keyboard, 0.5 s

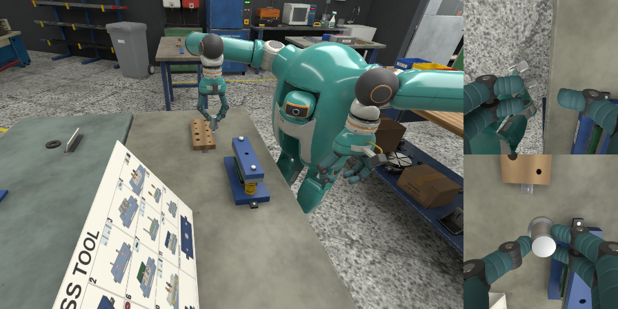R -55 379 779, 0 100 0, 96 0 28, 16, tips 0 -16 145, 12 18 146, -12 17 146. L 277 378 441, 0 100 1, -98 0 -18, 30, tips 0 24 130, 12 -23 131, -12 -23 131. Base. Camera 553, 2 57 82, 100 -3 0

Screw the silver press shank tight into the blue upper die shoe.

R> d47 r27 s71 q33 x14
